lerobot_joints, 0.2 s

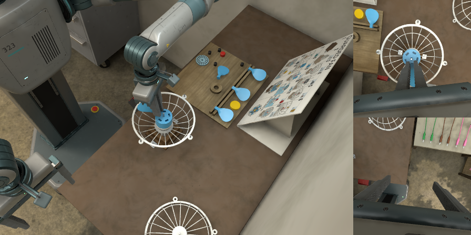R joints 104 52 -81 117 -73 104 -112, 508 -269 237, 0 0 -100, 0 -100 0, 128. L joints 102 36 -92 124 93 -91 -73, 510 137 152, 13 4 -99, 31 -95 0, 11. Torso joints 638. Base. Camera 841 -210 952, -29 40 -87, 78 63 3
{"right_j1.pos": 104.0, "right_j2.pos": 51.8, "right_j3.pos": -81.0, "right_j4.pos": 116.6, "right_j5.pos": -73.0, "right_j6.pos": 103.8, "right_j7.pos": -112.5, "right_grip.pos": 100, "left_j1.pos": 102.0, "left_j2.pos": 35.6, "left_j3.pos": -91.6, "left_j4.pos": 124.3, "left_j5.pos": 93.1, "left_j6.pos": -91.3, "left_j7.pos": -73.3, "left_grip.pos": 9, "t1.pos": 638.2, "forward.pos": 0.0, "left.pos": 0.0, "turn_left.pos": 0.0}

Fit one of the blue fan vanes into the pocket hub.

{"right_j1.pos": 104.0, "right_j2.pos": 51.8, "right_j3.pos": -81.0, "right_j4.pos": 116.6, "right_j5.pos": -73.0, "right_j6.pos": 103.8, "right_j7.pos": -112.5, "right_grip.pos": 100, "left_j1.pos": 101.2, "left_j2.pos": 35.7, "left_j3.pos": -92.1, "left_j4.pos": 124.5, "left_j5.pos": 91.9, "left_j6.pos": -90.8, "left_j7.pos": -73.2, "left_grip.pos": 7, "t1.pos": 638.2, "forward.pos": 0.1, "left.pos": 0.0, "turn_left.pos": 0.0}
